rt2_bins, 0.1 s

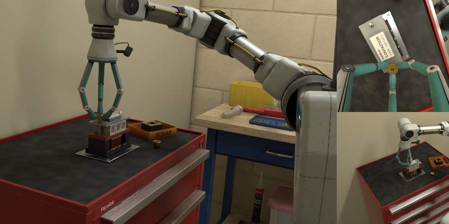R 576 -171 117, 0 0 -100, -39 92 0, 19, tips 0 -17 198, 13 8 199, -14 7 199. Base. Camera 154 866 392, 22 -95 -22, -97 -24 7

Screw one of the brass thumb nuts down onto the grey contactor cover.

0 128 128 128 128 128 83 249 128 130 128 127 127 127 129 127 127 128 128 128
